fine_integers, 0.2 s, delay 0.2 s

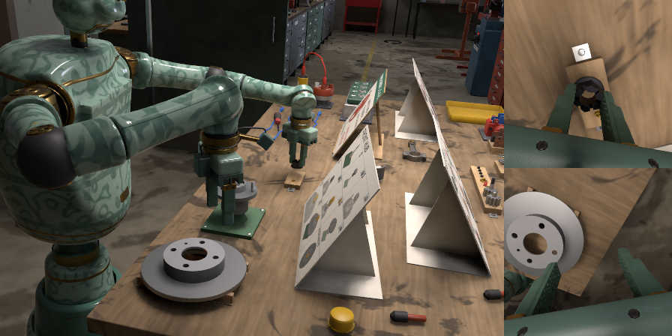R 459 -324 241, 1 0 -100, 51 -86 1, 70. L 597 387 64, 0 1 -100, 80 -60 -1, 30. Base. Camera 595 -1159 684, -9 92 -39, 99 11 4
45852,-32425,24074,30257,8226,181,7000,59743,38720,6448,-27996,-14089,-6,2963,0,0,0

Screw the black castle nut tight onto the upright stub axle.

45789,-32445,24090,30257,8226,192,7000,57605,34224,15772,-25641,-17973,42,1980,-5,-12,0
